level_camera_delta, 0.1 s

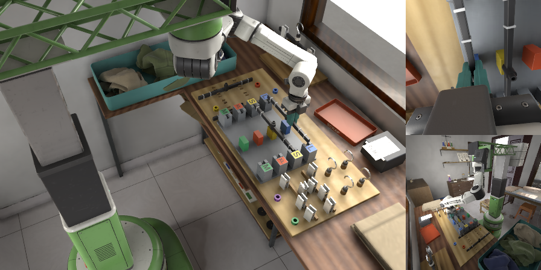R 324 1112 1054, 0 100 -1, -90 -1 -44, 9. Base. Camera 1223, -1 75 66, 100 2 0

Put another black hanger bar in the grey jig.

R500502500500500500491 B500500500
